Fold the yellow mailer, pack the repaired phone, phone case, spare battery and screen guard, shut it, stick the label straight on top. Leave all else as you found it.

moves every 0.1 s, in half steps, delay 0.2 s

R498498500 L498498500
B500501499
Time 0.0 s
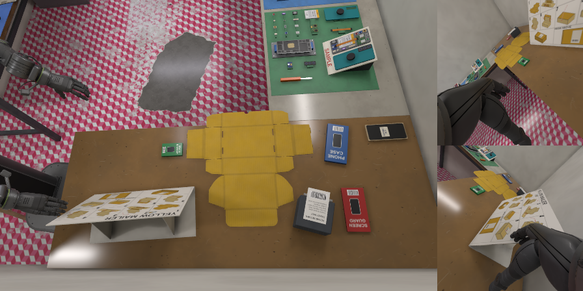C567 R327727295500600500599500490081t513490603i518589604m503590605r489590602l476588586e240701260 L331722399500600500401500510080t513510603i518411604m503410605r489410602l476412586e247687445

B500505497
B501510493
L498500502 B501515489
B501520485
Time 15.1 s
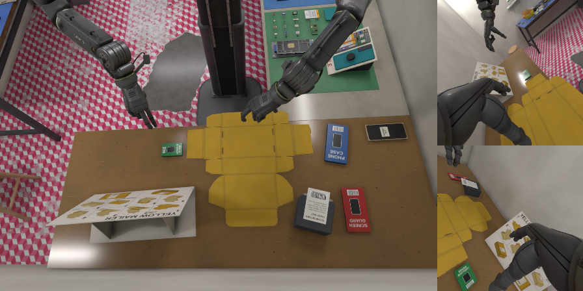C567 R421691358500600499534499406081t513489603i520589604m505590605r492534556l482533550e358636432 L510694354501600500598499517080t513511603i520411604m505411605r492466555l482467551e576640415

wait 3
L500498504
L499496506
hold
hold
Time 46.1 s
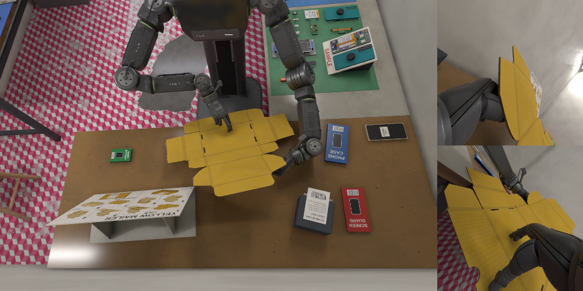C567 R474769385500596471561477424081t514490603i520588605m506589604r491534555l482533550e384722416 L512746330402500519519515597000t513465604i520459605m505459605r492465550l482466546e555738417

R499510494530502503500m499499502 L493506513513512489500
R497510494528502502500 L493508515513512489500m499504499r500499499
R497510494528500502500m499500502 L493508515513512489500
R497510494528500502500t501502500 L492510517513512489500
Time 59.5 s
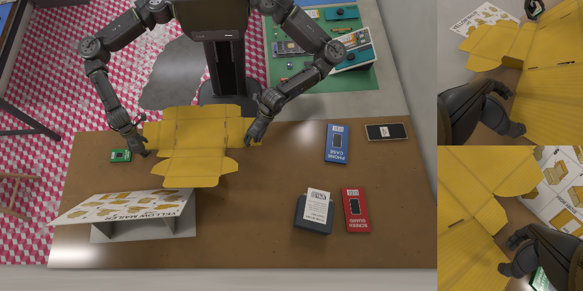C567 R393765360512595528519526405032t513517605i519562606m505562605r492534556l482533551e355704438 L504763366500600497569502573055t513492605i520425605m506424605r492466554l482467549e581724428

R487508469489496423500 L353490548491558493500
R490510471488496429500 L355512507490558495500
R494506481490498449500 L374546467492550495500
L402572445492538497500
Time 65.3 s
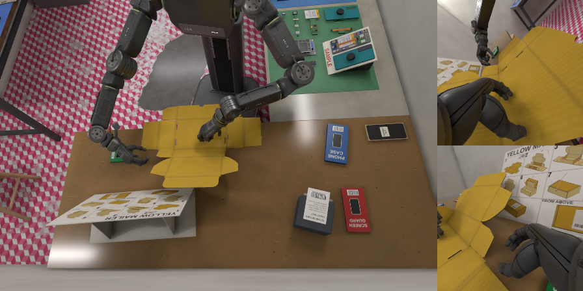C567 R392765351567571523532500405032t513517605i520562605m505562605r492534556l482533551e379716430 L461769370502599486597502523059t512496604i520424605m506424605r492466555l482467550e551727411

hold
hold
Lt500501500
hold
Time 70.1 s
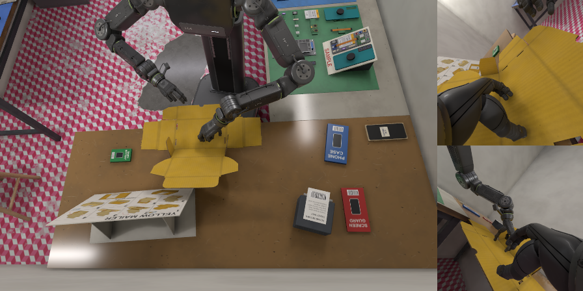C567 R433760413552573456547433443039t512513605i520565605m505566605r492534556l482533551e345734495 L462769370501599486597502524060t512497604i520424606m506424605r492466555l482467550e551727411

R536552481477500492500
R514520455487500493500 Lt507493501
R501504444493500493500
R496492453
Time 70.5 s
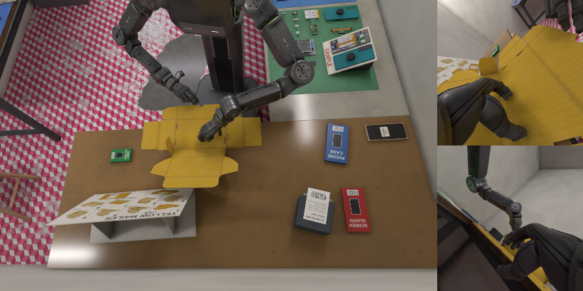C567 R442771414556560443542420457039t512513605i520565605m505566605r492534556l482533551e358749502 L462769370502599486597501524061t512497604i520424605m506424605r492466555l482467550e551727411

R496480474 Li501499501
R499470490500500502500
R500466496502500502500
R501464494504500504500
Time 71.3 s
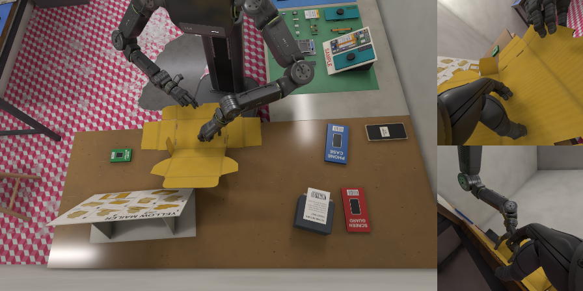C567 R442764406556560443542420457043t513510605i520565605m505566605r492534556l482533551e358749494 L461769370502599486597501524059t513496605i520424606m506424605r492466555l482467550e551727411

R500496500t499506500
Rt499507499
hold
R500494498502500502500t498507499 Lt504497500
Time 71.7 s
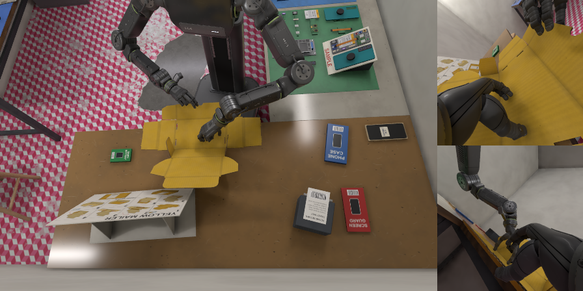C567 R442763406555561443543421456043t513510605i520565605m505566605r492534556l482533551e358749494 L462769370502599486597502524059t513496604i520424606m506424605r492466555l482467550e551727411

R501486494504500504500t498507500 Li501499499
R501476488505500506500
R501472484507500509500 Lt504497501
R502468480509500509500
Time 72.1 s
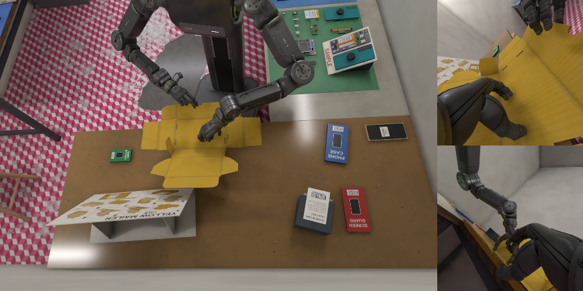C567 R442762405554562444543422455041t513512604i520565605m505566605r492534556l482533551e358749494 L461769370502599486597502525059t513496604i520424605m506424605r492466555l482467550e551727411

R502468474511500509500t498507499 Lt504497501
R503468468511500511500 Li502499501
R503470464511500511500
R503474460511500511500
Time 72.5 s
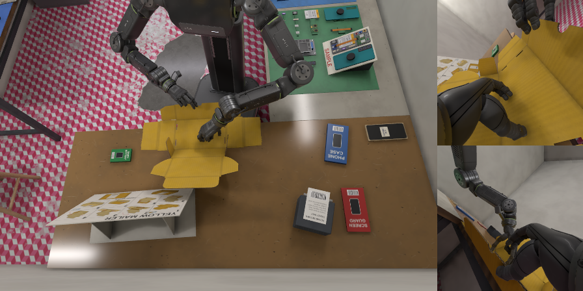C567 R442757402551568447547427451042t513511605i520565605m505566605r492534556l482533551e357748489 L461769370503599486597501525059t513496605i520424605m506424605r492466555l482467550e550727411

R504478456511500511500t498509499e503488442 Lt504498500
R502484454511500511500e505486442
R502490452511500511500t498510499e507486442 Lt504499500
R502498452509500511500e507484444
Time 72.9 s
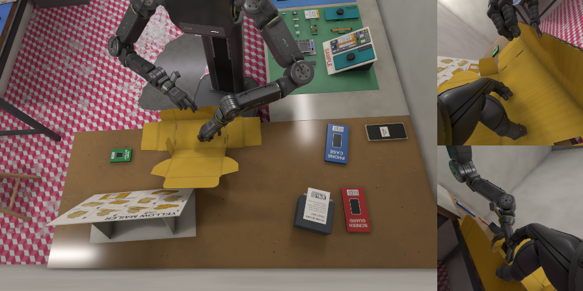C567 R443754395547574452551433447042t513511605i520565605m505566605r492534556l482533551e357746481 L461769370502599486597501525059t513496605i520424605m506424605r492466555l482467550e550727411

R502504452509500509500t498510499e508486449
R502510452509500509500e510486451 Lt503499501
R500516454509500509500t498509499e512488455
R501518460507500509500 Lt503500501
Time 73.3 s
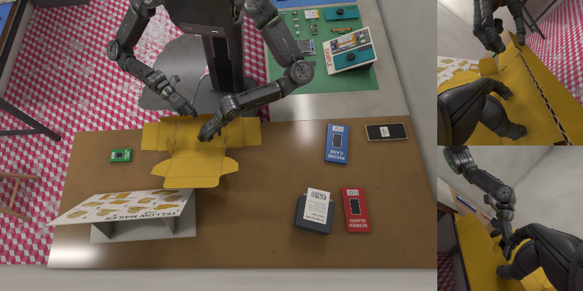C567 R443753388543579456555439443040t513513605i520565605m505566605r492534556l482533551e358744472 L461769370502599486597502525059t513496604i520424605m506424605r492466555l482467550e551727411

R500514472
R501508488t497504499
R501496510502502502500
R500488526502504502500t496501500 Lt503500500
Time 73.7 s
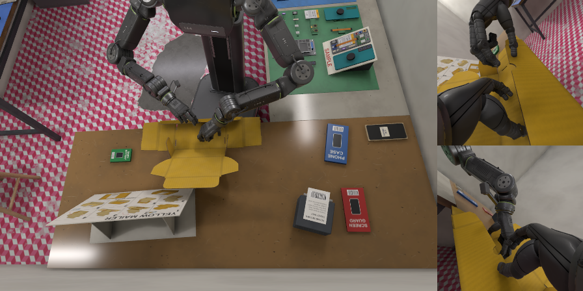C567 R443755382539583460557444441035t514518604i520565605m505566605r492534556l482533551e360742465 L461769370502599486597501525059t513496605i520424606m506424605r492466555l482467550e550727411

R501484540504506502500t497499500 Li501500500
R500488546504506504500t497498500 Lt503501499
R502496548504506504500t497496500
R501504552504506504500t498496500
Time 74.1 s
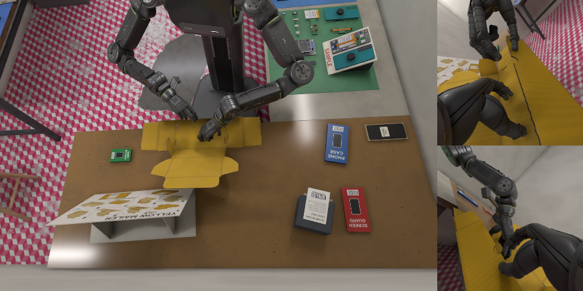C567 R443753388537584460557445438034t512519604i520565605m505566605r492534556l482533551e360744468 L461769370502599486597501525059t513496605i520424605m506424605r492466555l482467550e550727411

R503514558509508507500t498496500
R503520558511510509500t499497500
R503516540509508509500t500497500 Lt503501501
R502508520506504505500t502499500
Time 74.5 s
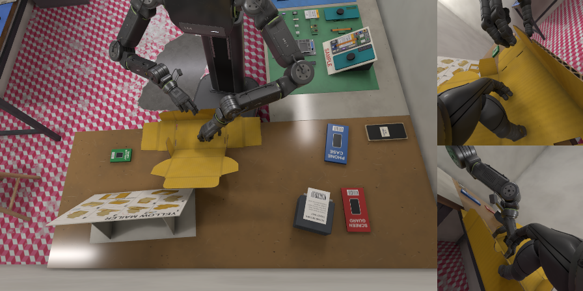C567 R443754396533586461556449435039t510514604i520565605m505566605r492534556l482533551e360746473 L461769370502599486597502525060t513497604i520424605m506424605r492466555l482467550e551727411

hold
Li501501500
hold
hold
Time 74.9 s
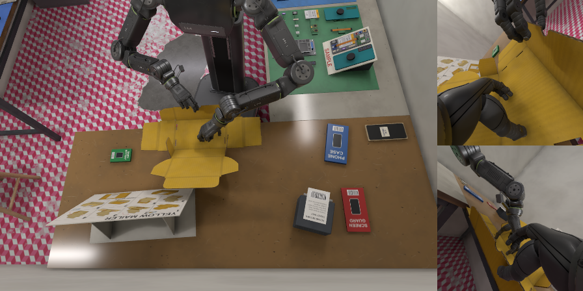C567 R443756399530588463556453432040t512513604i520565605m505566605r492534556l482533551e360748476 L461769370502599486597501525059t513497605i520424605m506424605r492466555l482467550e550727411

Lt503502500
R500502502
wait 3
R449508504514500501500t501501500i500499500m500499500 Li501500500
R397518507530500503500t501502500r500500499
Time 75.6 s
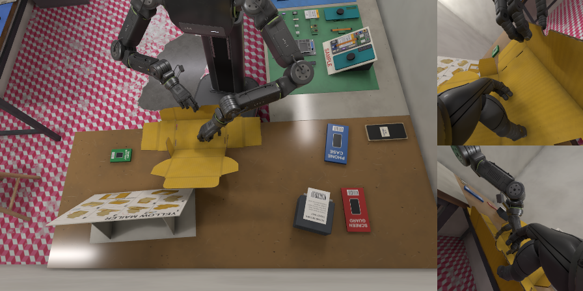C567 R443756400530588463556453432040t512513604i520565605m505566605r492534556l482533551e360748476 L461769370502599486597501525060t513497604i520425605m506424605r492466555l482467550e550727411

R353522507540502503500t501507500i500496500m500497500l500500499
R337522506542502502500t500500501i500499500m500499500
R336516494534502501500t500504500i500497500m500497500
R349510481524502502500t499500500i500499500m500498500
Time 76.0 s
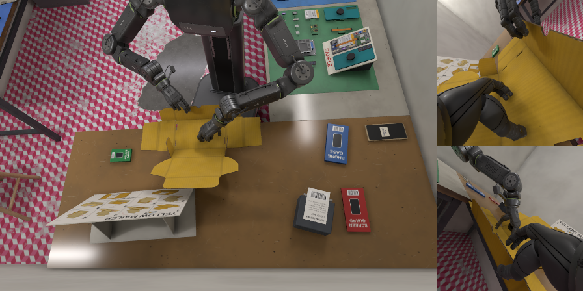C567 R431759401529592475556462426036t513515604i520564605m505564605r492534555l482533550e351738479 L461769370502599486597501525060t513497604i520424605m506424605r492466555l482467550e550727411

R422504479509504507500t500505499i500497499 Li501500501
R498498480497504516500t500499500i500500499
R539490463490500523500t500499500i500501500
R540484437490496527500
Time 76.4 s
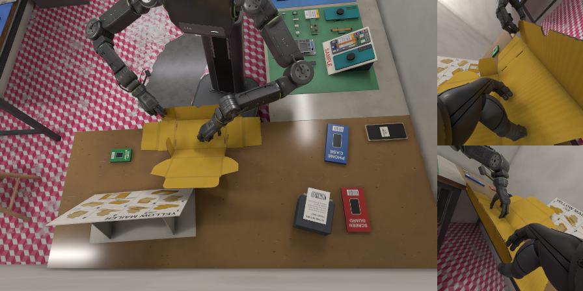C567 R406761399527596489556475421031t512518604i520561605m505562605r492534555l482533550e342724484 L461769370502599486597501525060t513497604i520425605m506424605r492466555l482467550e550727411

R531486422498486524500
R531496424504478518500
R538502435511472515500 Li501500500
R547506446513470513500t500502500 Lt504502500
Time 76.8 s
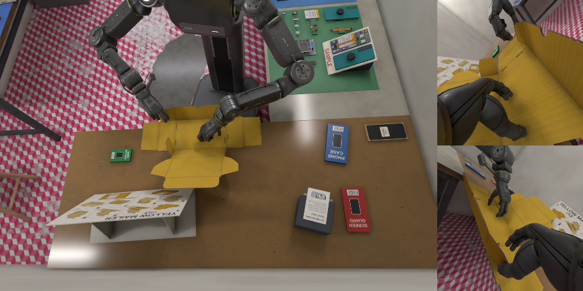C567 R411760391514598485560479423033t513516604i520562605m505561605r492534555l482533550e346728474 L461769370502599486597502525060t513497604i520425606m506424605r492466555l482467550e551727411

R556504459513472513500
R563504471511474515500t500503500
R568502484511478515500
R568504498509480517500t500503500
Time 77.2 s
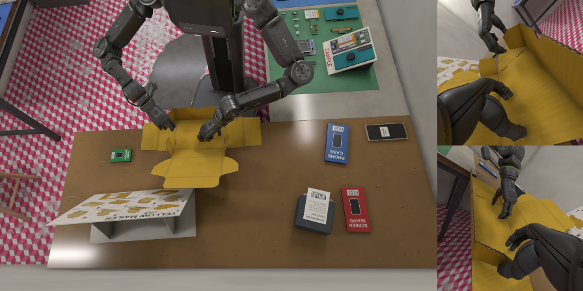C567 R418760381508599493573489433034t513515604i520562605m505561605r492534555l482533550e354729458 L461769370502599486597502525060t513497604i520425606m506424605r492466555l482467550e551727411

R571506512506482521500
R572508526500482526500
R569512540495482530500e529488462 Li501499500
R558518547493484532500t501502500e519476468
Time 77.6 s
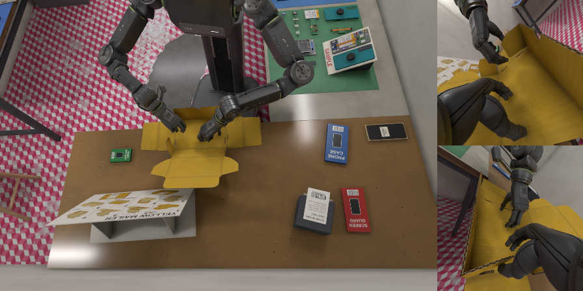C567 R429761380499600499582500442032t512517605i520562605m505561605r492534555l482533550e362728448 L461769370502599486597502525060t513497604i520425605m506424605r492466555l482467550e551727411

R539514538e508476477
R516506519
R489490489501506492500
R463476463502516476500t502501500
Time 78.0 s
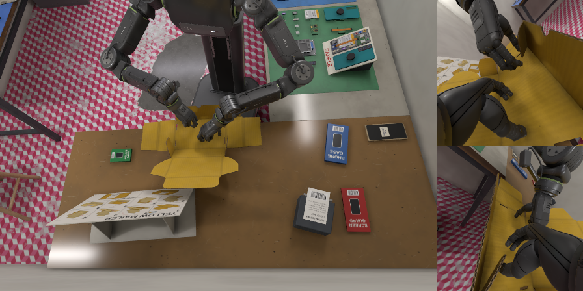C567 R438763387483598495585513450031t512518605i520562605m505561605r492534555l482533550e366725443 L461769370502599486597502525060t513497604i520424605m506424605r492466555l482467550e551727411

R440468451503522466500t502500500 Li501500500
R424468455501524464500
R414466474500520474500t500499500 Lt503503501
R408460494499516484500t499500500i500498500m500499500
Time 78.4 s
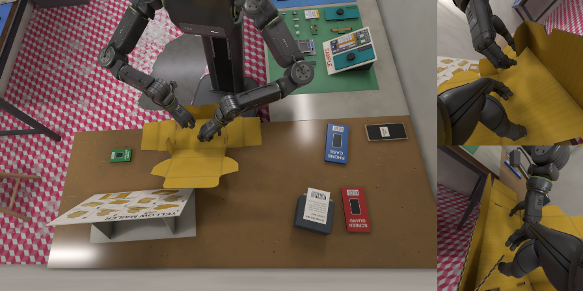C567 R434761383491600497583506445031t513519605i520562605m505561605r492534555l482533550e363724444 L461769370502599486597502525060t513497604i520424605m506424605r492466555l482467550e551727411

R407440508497508490500t499500500
R406428516493500487500i500499500
R400448540486488475500
R394480563479480462500
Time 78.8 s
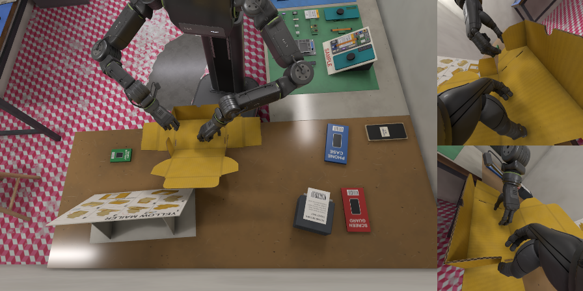C567 R420754380504600497577496437030t513518605i520561605m505561605r492534555l482533550e354722452 L461769370502599486597501525060t513497605i520425605m506424605r492466555l482467550e550727411

R386508582474474454500 Lt503503499
R386524588470474449500
R404552584468472447500
R429582576468474447500
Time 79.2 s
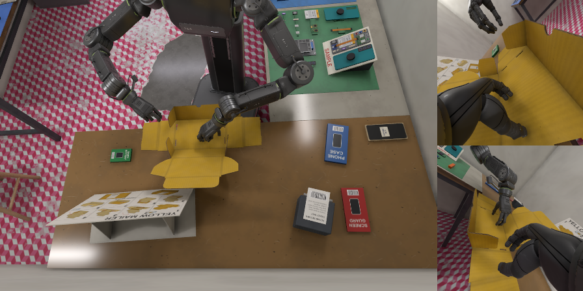C567 R401749390526596487580472447030t513518605i520561605m505561605r492534555l482533550e342722477 L461769370502599486597501525060t513497605i520425605m506424605r492466555l482467550e550727411

R459612557468474447500
R479624538472476451500e551590512
R494596522479482466500
R501556510
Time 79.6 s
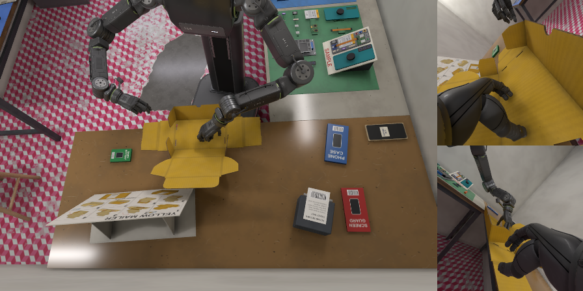C567 R391758400552583479575444464030t513518605i520561605m505560605r492534555l482533550e343729488 L461769370502599486597502525060t512497604i520424605m506424605r492466555l482467550e551728411

R504522504497496494500
hold
hold
hold
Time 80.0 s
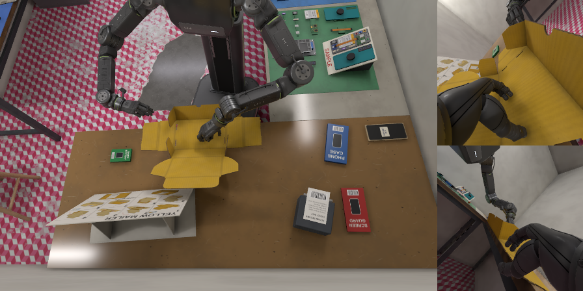C567 R390770403565572476568430476030t513518605i520561605m505560605r492534555l482533550e349737487 L461769370502599486597502525060t512497604i520425605m506424605r492466555l482467550e550727411

R503506486
R503510470 Lt504502500i501499500
R504510454
R501506442500498500500
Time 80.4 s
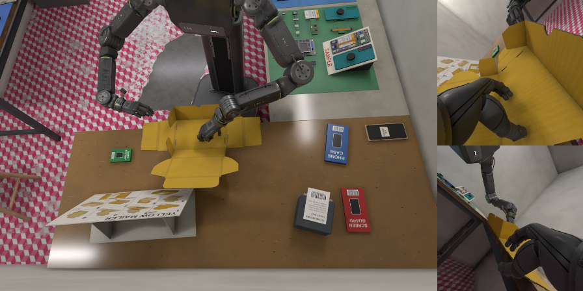C567 R390771401566572476568430476030t513518605i520561605m505560605r492534555l482533550e350738485 L461769370502599486597502525060t512497604i520425605m506424605r492466555l482467550e550727411

R502500436500496500500
R502494436500494500500
R502470454500494502500
R502442472500494502500
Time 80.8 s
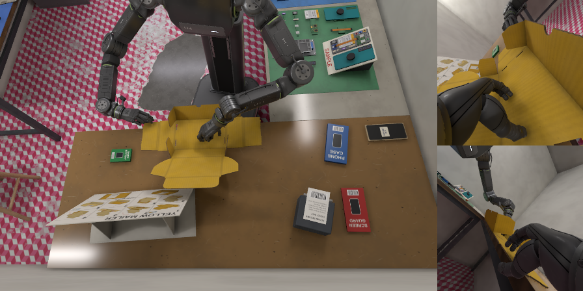C567 R390772392566571478568430477030t513518605i520561605m505560605r492534555l482533550e353740477 L461769370502599486597502525060t513497604i520424605m506424605r492466555l482467550e550727411

R506424482500496504500e481468486
R509422485502496504500
R518424481501498506500
R524426480501498506500 Lt504502501
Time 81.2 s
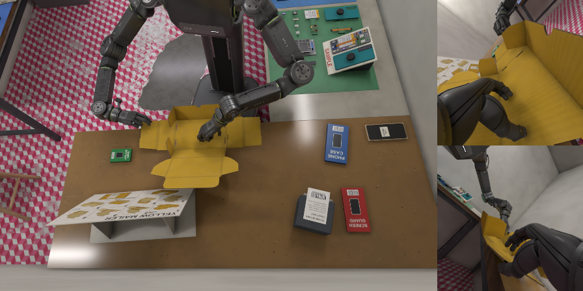C567 R391763387566572480569431479030t513518605i520561605m505560605r492534555l482533550e354738470 L461769370502599486597502525060t513497604i520425605m506424605r492466555l482467550e550727411

R540420477503498508500 Li501499501
R558414475503496512500
R577414471505496516500
R589420472505496516500e502464452
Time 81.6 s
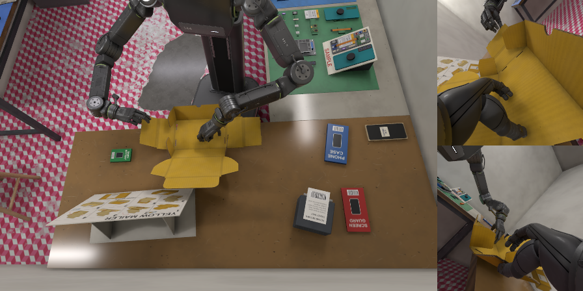C567 R395751384563575482572434479031t513517605i520561605m505560605r492534555l482533550e351733468 L461769370502599486597501525060t513497605i520425606m506424605r492466555l482467550e550727411

R598436476505498516500t500502499e506466452
R606450483505498516500t500503499
R611466488505498516500 Li501498499
R611480492505498516500 Lt504502499
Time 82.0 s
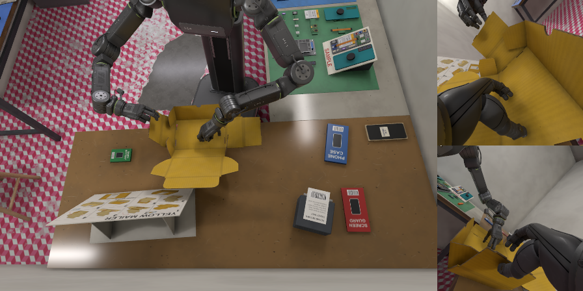C567 R409739380556582485579442479031t513517604i520561605m505560605r492534555l482533550e351727461 L461769370502599486597502525059t513497605i520425606m506424605r492466555l482467550e551727411

R601496493504498518500
R587510495504498518500
R573522496504500520500 Lt504502500
R560528499504500518500
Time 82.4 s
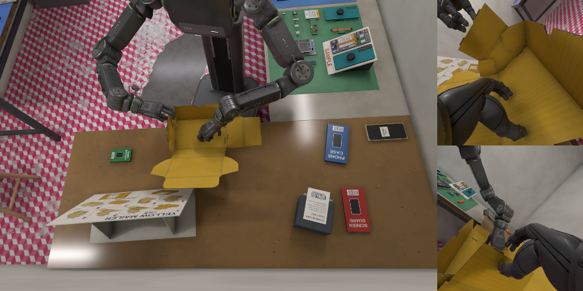C567 R426736379547587488585451478030t513518604i520561605m505560605r492534555l482533550e355724453 L461769370502599486597501525060t513497604i520424605m506424605r492466555l482467550e550727411

R542524500503500514500
Rt500501501
Lt504503500
Rt500500501 Li501499501
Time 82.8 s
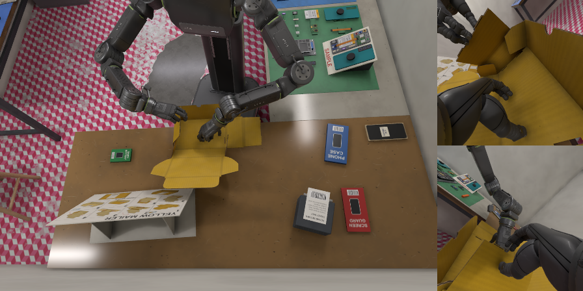C567 R435740378538592491589461478029t512519604i520561605m505560605r492534555l482533550e359723447 L461769370502599486597501524060t513497604i520424605m506424605r492466555l482467550e550727411

hold
Rt500499500
hold
Rt500499500 Li500499500
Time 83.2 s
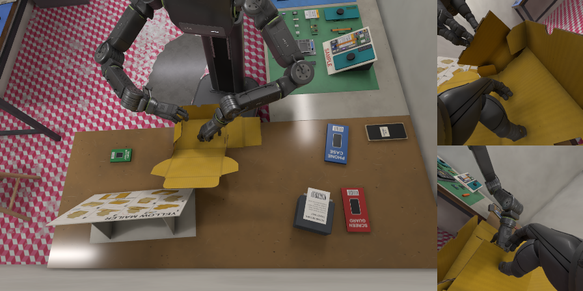C567 R436740379538592491589461478029t512519605i520561605m505560605r492534555l482533550e360723447 L461769370501599486597502524060t513497604i520424606m506424605r492466555l482467550e551727411

R488494501
R464484501498500496500t501499500e483490513
R440478501t501493500i500505500m500505500 Lt504503501
R424478501499500494500t501486500i500511500m500511500
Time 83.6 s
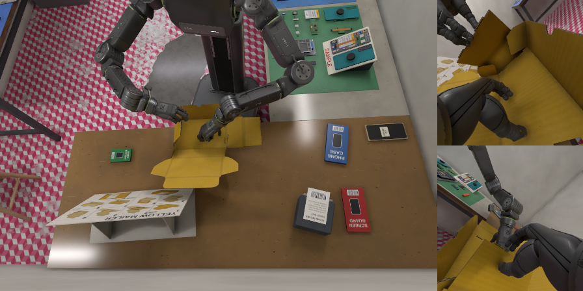C567 R435740379538592491589461478029t512519605i520561605m505560605r492534555l482533550e360723447 L461769370501599486597502524060t513497604i520424606m506424605r492466555l482467550e551727411

R415486503499500494500t501479499i500515500m500515500
R411496504t501475497i500517500m500517500 Lt504503500
R409508504t501477496i500513500m500514500
R409520506500500498500t500493500i500508500 Li501499499
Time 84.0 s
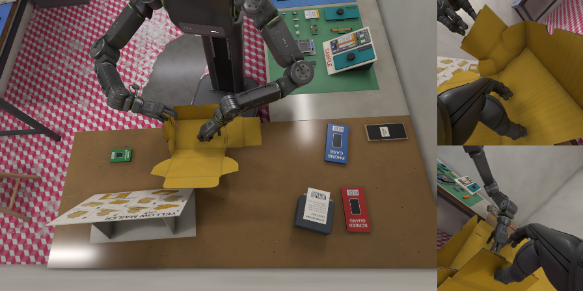C567 R422737379541591490588458478060t513501604i520574605m505573605r492534555l482533550e355721451 L461769370502599486597501524060t512497605i520425606m506424605r492466555l482467550e550727411

R423506511506510505500t499504502
R448472522519526518500
R479448532529540531500e460430523
R509448539537548539500
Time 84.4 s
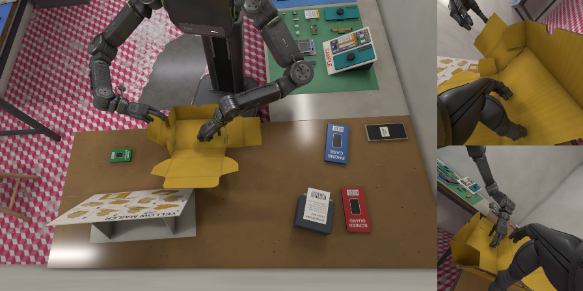C567 R408738380541591490587458475081t513490604i520585605m505584605r492534555l482533550e351722457 L461769370503599486597501524060t513497605i520425605m506424605r492466555l482467550e550727411

R534472543539552541500t500501500
R558502545541554542500t500501500 Li501499501
R574524545541554542500
R582536545539554541500e527446440 Lt504502499
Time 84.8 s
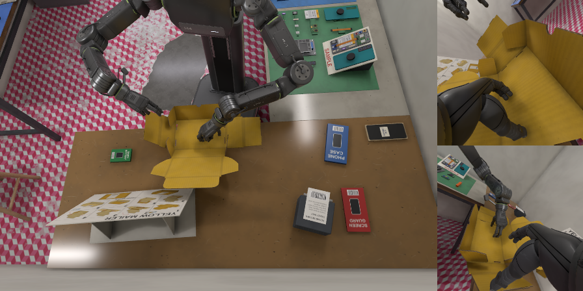C567 R408732386518598501583485447078t513494604i520585606m505584605r492534555l482533550e345710460 L461769370503599486597501525060t512497605i520424605m506424605r492466555l482467550e550727411

R585542541539554541500e541432425
R583548535539554541500e558416413 Le502506504
R582560525539554541500e579414402 Le502504504
R579574517539552541500e603418397
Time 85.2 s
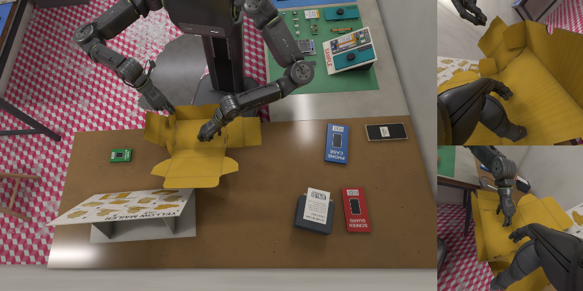C567 R421738395497598521563518424078t513494604i520585606m505584605r492534555l482533550e349702452 L461769370502599486597502524060t513497604i520424605m506424605r492466555l482467550e551727411

R564596508531544535500e604434411
R540622503520530524500e584468435 Lt504502501
R517614493513516513500e560498457
R502576478511506507500
